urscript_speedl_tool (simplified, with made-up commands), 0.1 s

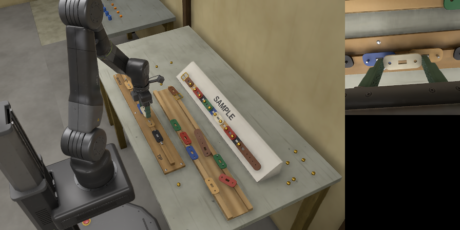R -171 960 1023, 0 100 0, 42 0 -91, 71. Base. Camera 1020, -4 70 71, 100 5 0

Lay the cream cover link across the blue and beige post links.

speedl(in_tool([0.000, 0.000, 0.010, 0.00, 0.00, 0.00]), a=5)
rq_move(114)
set_base([0.000, 0.000, 0.00])
